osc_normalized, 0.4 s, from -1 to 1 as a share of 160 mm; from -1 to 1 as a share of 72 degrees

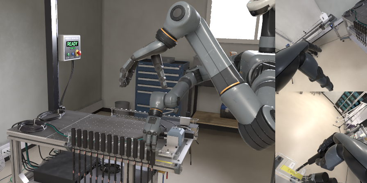R 479 49 62, 0 -1 -100, 13 99 0, 17, tips 16 29 123, 25 64 125, 6 62 124, -13 41 60. L 462 393 414, 0 0 -100, -100 0 0, 96, tips 17 13 122, 29 -106 123, 6 -107 125, -18 -107 121. Base. Camera 299 1212 570, 21 -95 -21, -97 -22 3

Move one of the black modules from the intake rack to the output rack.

[0.000, 0.006, -0.003, 0.000, 0.000, 0.000, 0.95, -0.004, -0.039, 0.019, 0.000, 0.024, 0.007, 0.000, 0.020, 0.007, 0.000, 0.006, -0.006, 0.000, 0.000, 0.000, 0.000, 0.000, 0.000, -1.00, 0.000, 0.000, 0.000, 0.000, 0.000, 0.000, 0.000, 0.000, 0.000, 0.000, 0.000, 0.000, 0.000, 0.000, 0.000]
